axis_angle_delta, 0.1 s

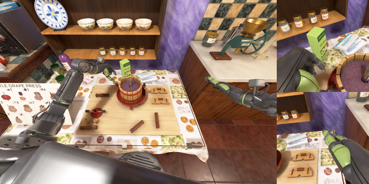R 460 -240 285, 7 67 -74, 99 -10 1, 28, tips 55 104 74, 26 141 100, 5 154 102, -18 145 97, -40 123 85. L 547 290 219, 7 -47 -88, -99 -14 -1, 30, tips 15 -16 124, 15 -78 125, 6 -44 74, -10 -41 66, -21 -39 60. Base. Camera 96 16 675, 61 14 -78, 22 -98 0

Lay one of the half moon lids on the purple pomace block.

right position: 0.0 0.0 0.0; index: 0.0 0.3 -0.4; middle: 0.0 0.0 0.0; ring: 0.0 -0.1 0.1; little: 0.0 0.0 0.0
left position: 1.3 0.9 0.2; rotation: 0.55 -0.07 -0.83 12.6; gripper: 3.0; thumb: 0.0 0.0 0.0; index: 0.0 -0.1 0.0; middle: 0.0 0.0 0.0; ring: 0.0 0.0 -0.1; little: 0.1 0.0 -0.1
base: 0.0 0.0 0.0
